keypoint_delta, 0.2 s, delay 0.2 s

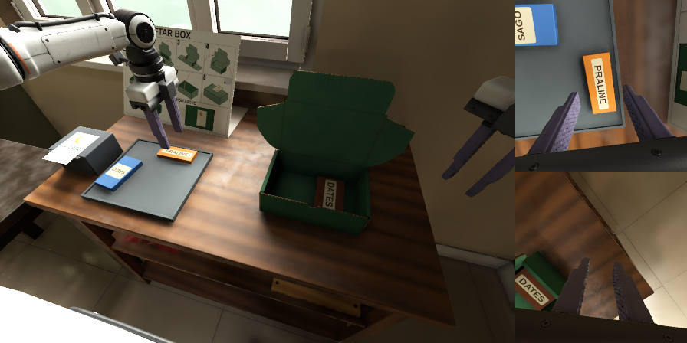R 375 316 273, -1 100 0, 46 0 -89, 34. L -237 394 503, 1 100 0, 26 0 96, 63. Base. Head 17 47. Camera 478, 0 73 68, 100 0 0

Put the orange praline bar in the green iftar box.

R500500500 L499545500501499500500499500 B500500500
